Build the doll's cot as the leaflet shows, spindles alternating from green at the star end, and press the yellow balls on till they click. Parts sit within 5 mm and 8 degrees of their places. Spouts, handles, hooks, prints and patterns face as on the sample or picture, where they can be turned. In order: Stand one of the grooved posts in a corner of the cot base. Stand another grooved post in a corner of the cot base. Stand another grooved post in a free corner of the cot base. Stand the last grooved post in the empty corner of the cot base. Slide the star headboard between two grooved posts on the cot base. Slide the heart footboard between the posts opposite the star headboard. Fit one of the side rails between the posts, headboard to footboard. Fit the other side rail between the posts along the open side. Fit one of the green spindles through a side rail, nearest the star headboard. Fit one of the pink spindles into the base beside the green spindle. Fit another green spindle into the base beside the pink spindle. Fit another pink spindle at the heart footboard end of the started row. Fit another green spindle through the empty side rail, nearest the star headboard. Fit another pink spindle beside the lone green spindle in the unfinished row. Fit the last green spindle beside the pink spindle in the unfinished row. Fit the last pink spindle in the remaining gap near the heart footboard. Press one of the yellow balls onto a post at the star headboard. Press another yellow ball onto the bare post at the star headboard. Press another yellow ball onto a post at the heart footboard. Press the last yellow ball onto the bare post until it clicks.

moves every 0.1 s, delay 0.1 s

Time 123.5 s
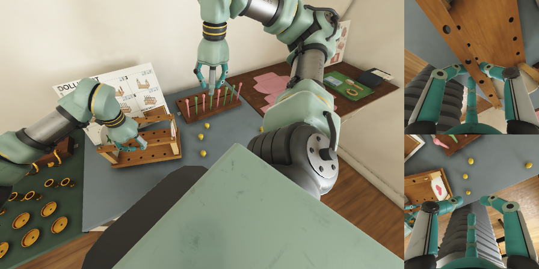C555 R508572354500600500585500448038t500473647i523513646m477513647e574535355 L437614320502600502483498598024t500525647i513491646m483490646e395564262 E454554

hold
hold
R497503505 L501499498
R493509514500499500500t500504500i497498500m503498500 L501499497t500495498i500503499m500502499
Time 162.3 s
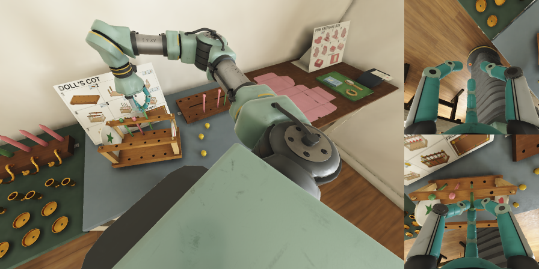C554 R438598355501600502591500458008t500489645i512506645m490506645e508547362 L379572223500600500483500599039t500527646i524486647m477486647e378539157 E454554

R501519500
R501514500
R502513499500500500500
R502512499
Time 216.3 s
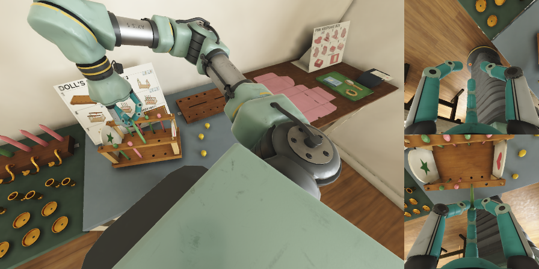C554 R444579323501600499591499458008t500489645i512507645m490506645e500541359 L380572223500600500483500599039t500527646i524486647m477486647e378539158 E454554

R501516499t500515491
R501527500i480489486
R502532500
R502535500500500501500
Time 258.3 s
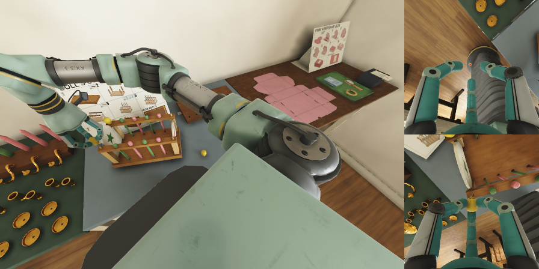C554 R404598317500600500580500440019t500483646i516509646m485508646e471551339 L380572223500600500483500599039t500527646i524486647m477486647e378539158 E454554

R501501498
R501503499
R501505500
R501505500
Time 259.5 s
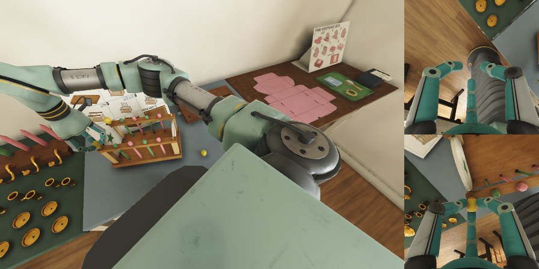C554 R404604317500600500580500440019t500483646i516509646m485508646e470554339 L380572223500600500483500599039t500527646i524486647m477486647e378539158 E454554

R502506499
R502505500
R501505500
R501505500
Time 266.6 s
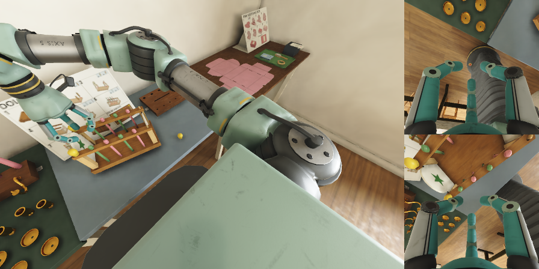C554 R404585316500600500580500440037t500473646i523513647m477513646e470540338 L380572223500600500483500598039t500527646i524486647m477486647e378539158 E454554

R518506510
R531511517
R540515522
R547518527
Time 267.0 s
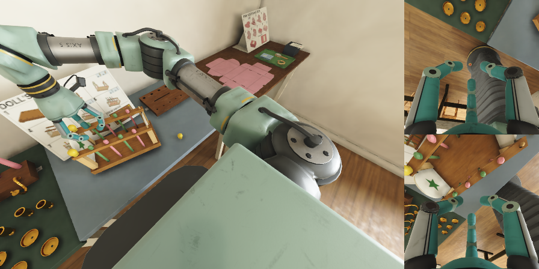C554 R411588320500600500580500440037t500473646i523513647m477513646e475542343 L380572223500600500483500599039t500527646i524486647m477486647e378539158 E454554

R550520529
R550520529
R550521529e547520527
R550520529e549520523 L501499499
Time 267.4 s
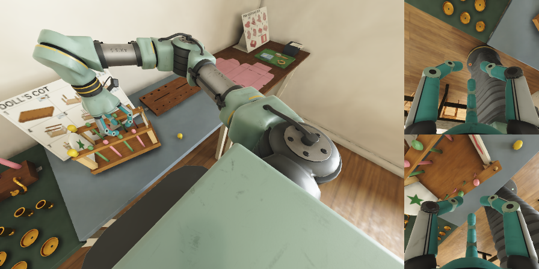C554 R428595330499600500580501440037t500473646i523513647m477513646e491548355 L380572223500600500483500599039t500527646i524486647m477486647e378539158 E454554

R550521529
R550520528
R549523528
R548527527
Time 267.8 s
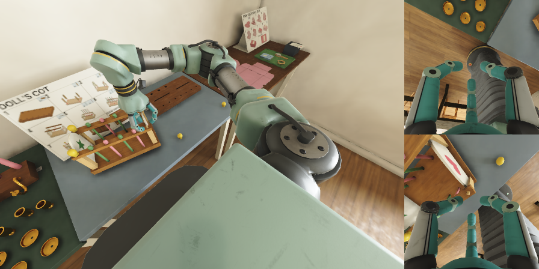C554 R446603340499600500580501440037t500473646i523513647m477513646e509554363 L379572223500600500483500599039t500527646i524486647m477486647e378539157 E454554

R546530527
R543535525
R539539522
R532544518
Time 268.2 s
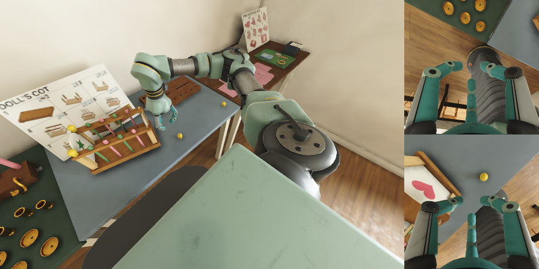C554 R462615350500600500580500440037t500473646i523513647m477513646e528560366 L379572223500600500483500599039t500527646i524486647m477486647e378539157 E454554

R525546514
R516541509500501500500
R509533504
R504524501
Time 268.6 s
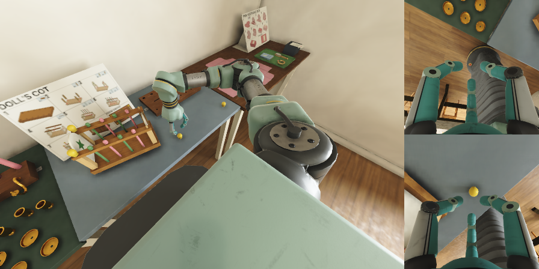C554 R470631355500600500579500439037t500473646i523513647m477513646e539568364 L379572223500600500483500599039t500527646i524486647m477486647e378539157 E454554

R502518500500500500500
R501511500
hold
hold
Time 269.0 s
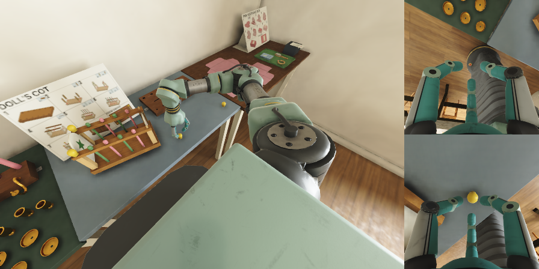C554 R470637355500600500579500439037t500473646i523513647m477513646e540572364 L379572223500600500483500599039t500527646i524486647m477486647e378539157 E454554

hold
hold
hold
R500498499
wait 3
R502506500
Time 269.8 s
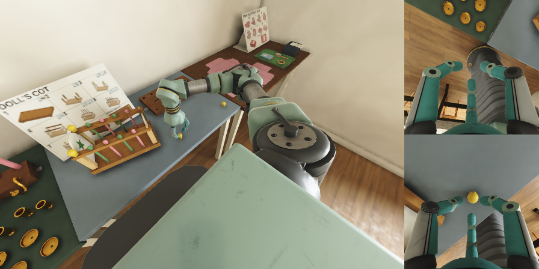C554 R470637355500600500579500439037t500473646i523513647m477513646e540573364 L379572223500600500483500599039t500527646i524486647m477486647e378539157 E454554

R504512500
R504517500
R503516500
R502514500
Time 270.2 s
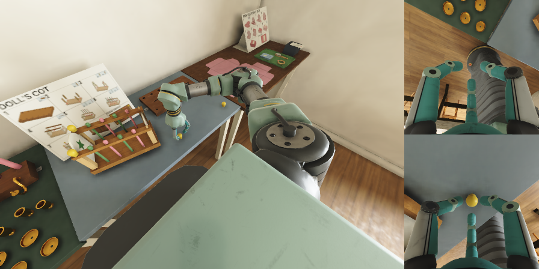C554 R471642355500600500579500439037t500473646i523513647m477513646e541574363 L379572223500600500483500599039t500527646i524486647m477486647e378539157 E454554

R501511500
R501506499
hold
hold
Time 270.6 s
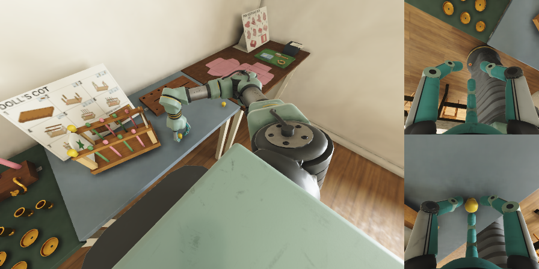C554 R471646355500600500579500439037t500473646i523513647m477513646e541577362 L379572223500600500483500599039t500527646i524486647m477486647e378539157 E454554

Rt500503500i496498500m503498500
R501499500t500504500m504498500
Rt500504500i496498500m504498500
Rt500504500i496498500m504498500
Rt500504500i496498500m504498500
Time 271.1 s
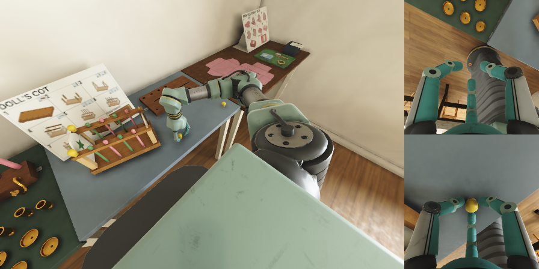C554 R471646355500600500579500439030t500477646i520511647m480512646e541577362 L379572223500600500483500599039t500527646i524486647m477486647e378539157 E454554

Rt500504500i496498500m504498500
Rt500504500i496497500m504498500
Rt500501500i497498499m502498499
Rt500506497i491495495m508495495
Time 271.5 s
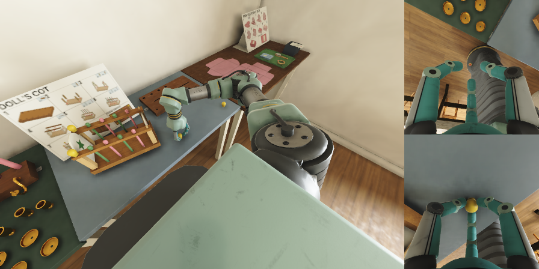C554 R471646355500600500579500439023t500480647i517510647m483510647e541577362 L379572223500600500483500599039t500527646i524486647m477486647e378539157 E454554

Rt500511495i485492492m514491492
R500498499t500513494i484491491m516491491
R500489499t500512494
R499478499m514492492
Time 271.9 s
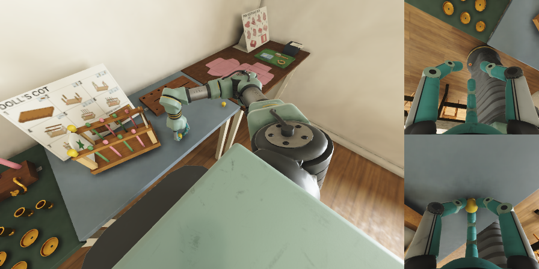C554 R471646355500600500579500439020t500481646i515509646m485509646e541577362 L379572223500600500483500599039t500527646i524486647m477486647e378539157 E454554

R495462498
R490450495t500511495m514491492
R481443491
R474442488
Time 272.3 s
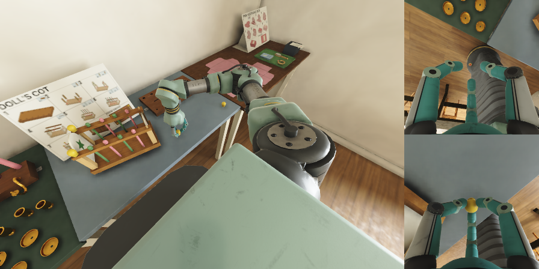C554 R469635354500600500579500439020t500482646i515509646m485509646e539571364 L379572223500600500483500599039t500527646i524486647m477486647e378539157 E454554

R466445485
R462448483
R459451482
R459453482
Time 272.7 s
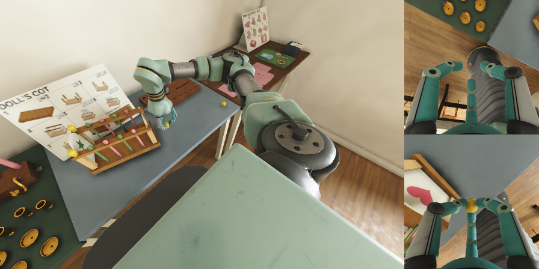C554 R458615350500600500579500439020t500482646i515509646m485509646e527561365 L379572223500600500483500599039t500527646i524486647m477486647e378539157 E454554

R463458484
R469466486
R480481490e474492492
R489493494
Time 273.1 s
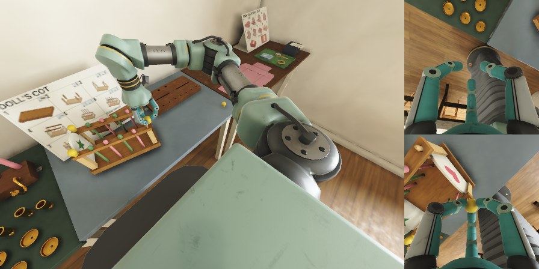C554 R444600344500600500579500439020t500482646i515509646m485509646e511551363 L379572223500600500483500599039t500527646i524486647m477486647e378539157 E454554

R497501498
R500501500
R501500500
hold
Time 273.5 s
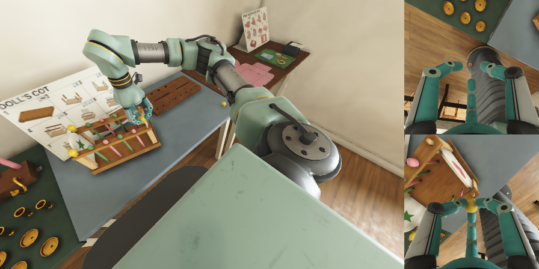C554 R441598343500600500579500439020t500482646i515509646m485509646e508551362 L380572223500600500483500599039t500527646i524486647m477486647e378539157 E454554

hold
R502499500
R503499500
R505499500501500500500
R505499500
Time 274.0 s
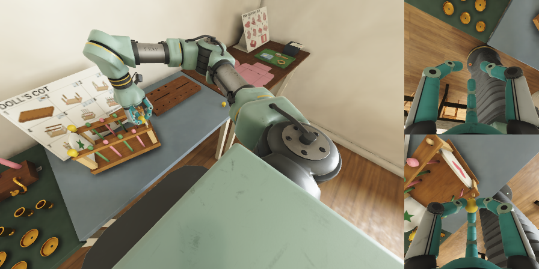C554 R441598343500600500579500439020t500482646i515509646m485509646e508551362 L379572223500600500483500599039t500527646i524486647m477486647e378539157 E454554

R505500501
R503502501
R502504500
R501506500
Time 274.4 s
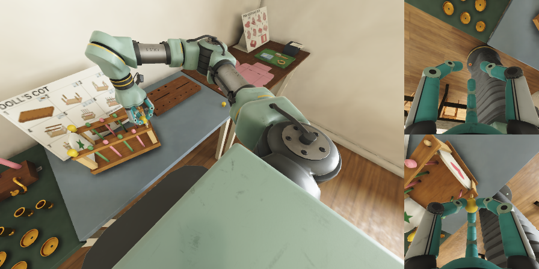C554 R442599343500600501579500439020t500482646i515509646m485509646e508551362 L379572223500600500483500599039t500527646i524486647m477486647e378539157 E454554

R501506500
R502506500
R502505500
R502505500
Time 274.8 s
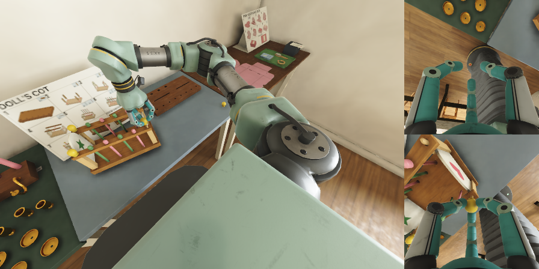C554 R442602343500600501579500439020t500482646i515509646m485509646e508553362 L379572223500600500483500599039t500527646i524486647m477486647e378539157 E454554

R501505500
R501505500
R501505500
R502506500
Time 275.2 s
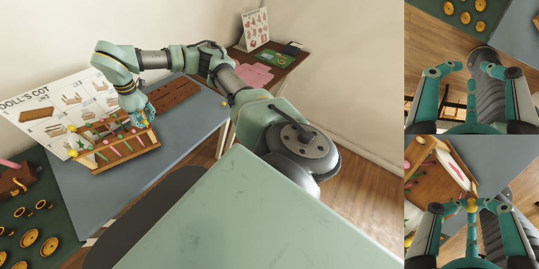C554 R442604343500600501579500439020t500482646i515509646m485509646e509554362 L379572223500600500483500599039t500527646i524486647m477486647e378539157 E454554

R502506499
R502506499
R502505500
R501505500
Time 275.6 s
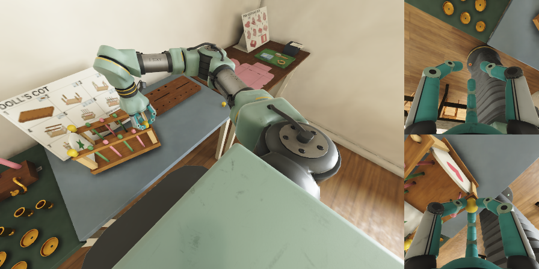C554 R442606343500600501579500439020t500482646i515509646m485509646e509556362 L379572223500600500483500599039t500527646i524486647m477486647e378539157 E454554

R501504500
R502499500
R502499500
hold
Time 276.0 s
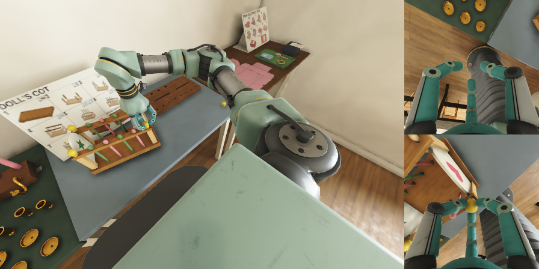C554 R442607343500600501579500439020t500482646i515509646m485509646e509557362 L379572223500600500483500599039t500527646i524486647m477486647e378539158 E454554

R501499500
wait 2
Rt500512494i483492490m514490492
R501501500t500523487i471484479m527483481
R501503500t500534476i460478461m539477463
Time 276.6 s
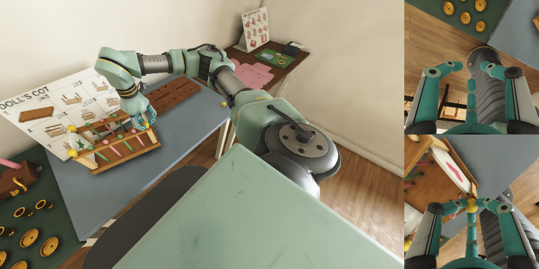C554 R442607343500600501579500439019t500482646i515509646m485509646e509557362 L379572223500600500483500599039t500527646i524486647m477486647e378539157 E454554

R501505500t500535474i459477458m540476460
R502508500t500534475i460477459
R502510500m540476461
R502512500t500533476i460476460
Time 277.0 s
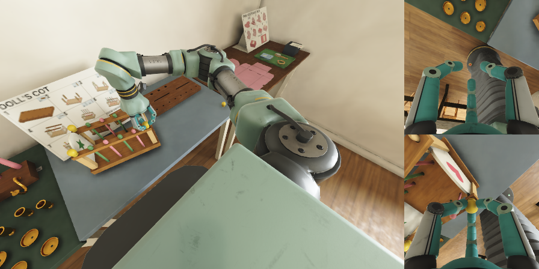C554 R441608343500600501579501439018t500483644i514509645m485509645e509557363 L379572223500600500483500599039t500527646i524486647m477486647e378539158 E454554

R502514500m540477460
R502515500
R501500501500500500500
hold
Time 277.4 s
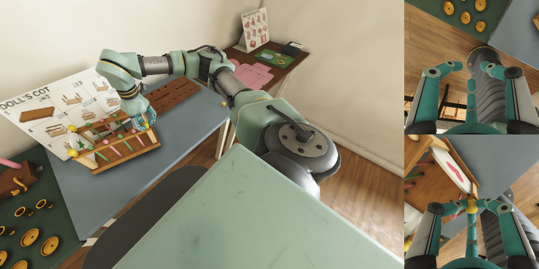C554 R441608343499600501579501439018t500484644i514509645m485509645e508558363 L379572223500600500483500599039t500527646i524486647m477486647e377539159 E454554

R501500501
hold
R503500499500500500500
hold
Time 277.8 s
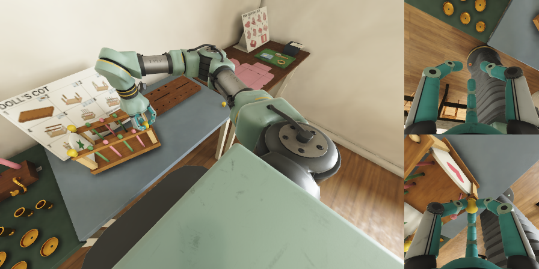C554 R441608343499600501579501439017t500483644i514509645m486509645e509557362 L379572223500600500483500599039t500527646i524486647m477486647e378539158 E454554

hold
hold
R502500499
R503500498t500526484i467480473m533480473
Rt500510495i487492493m513492493
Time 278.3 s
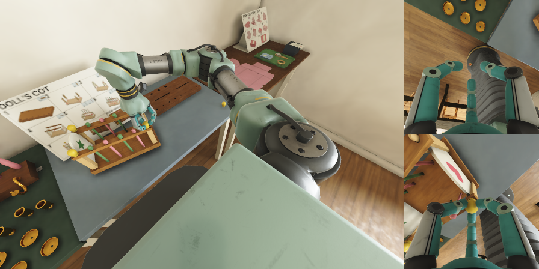C554 R441608343500600501579501439017t500483644i514509645m486509645e509557362 L379572223500600500483500599039t500527646i524486647m477486647e378539158 E454554

Rt500499500i500500501m500500501
R502500500t500498500i501501500m499501500
Rt500498500i502502500m498502500
Rt500498499
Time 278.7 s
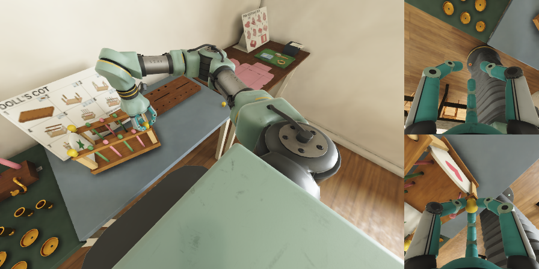C554 R442607342499600501579501439022t500480645i516509646m484510646e509557362 L379572223500600500483500599039t500527646i524486647m477486647e378539158 E454554

Rm499501499
Ri501501499
hold
hold
R501497500
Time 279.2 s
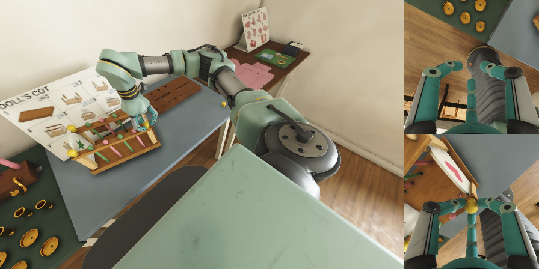C554 R442608342500600501579501439026t500478644i518511645m482511645e509557362 L379572223500600500483500599039t500527646i524486647m477486647e378539157 E454554

R501489500
R502480501t500497501i503501501m497502501
R509474506t500496502i504502502m496502502
R518477513500500499500m495502502
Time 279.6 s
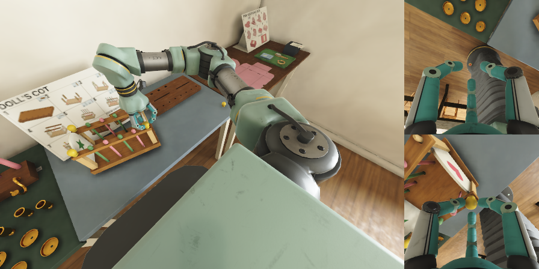C554 R442604342500600501579501439029t500477645i519512645m481512645e509555362 L379572223500600500483500599039t500527646i524486647m477486647e378539157 E454554

R532486524t500497501i503501501
R542497533t500498501
R548506539
R549512540
